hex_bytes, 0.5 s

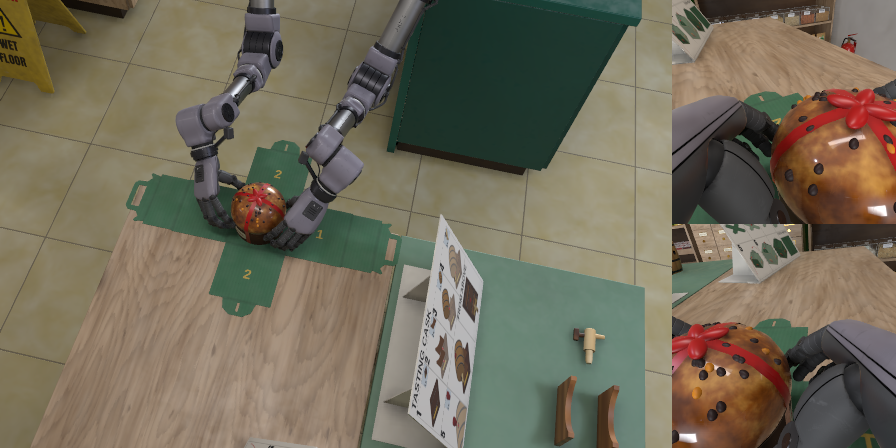R -166 1437 832, 63 74 -24, -34 -1 -94, 85, tips 15 -3 125, 25 96 126, 5 97 125, -15 97 122, -38 95 106. L -63 1439 793, -50 85 19, 35 0 94, 85, tips 15 4 124, 25 -97 126, 5 -97 125, -15 -96 122, -37 -92 108. Base. Camera 1488, 4 87 48, 100 -5 0

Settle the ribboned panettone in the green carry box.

8397DD8408008008001E18008008008008008008008008008008008008008008007FC8307F78008008001DC800800800800800800800800800800800800800800800800800800
